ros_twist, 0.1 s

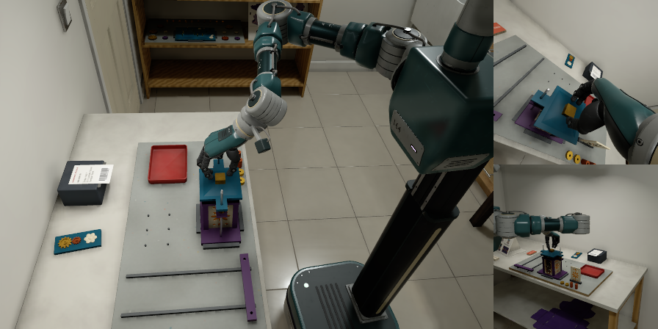R 506 -95 215, -1 0 -100, 99 -10 -1, 33, tips 14 23 124, 24 71 125, 6 71 125, -10 40 66, -21 39 60. Base. Camera 609 552 916, -18 -68 -71, -98 20 6

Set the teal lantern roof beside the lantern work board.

twist: {linear: {x: -0.001, y: 0.001, z: -0.031}, angular: {x: 0.00, y: 0.00, z: 0.00}}
gripper: {position: 0.025}
thumb: {thumb_x: 0.004, thumb_y: 0.025, thumb_z: 0.000}
index: {index_x: 0.000, index_y: -0.019, index_z: 0.000}
middle: {middle_x: 0.000, middle_y: -0.025, middle_z: 0.000}
ring: {ring_x: 0.000, ring_y: 0.000, ring_z: 0.000}
little: {little_x: 0.000, little_y: 0.000, little_z: 0.000}
cmd_vel: {linear: {x: 0.000, y: 0.000}, angular: {z: 0.00}}
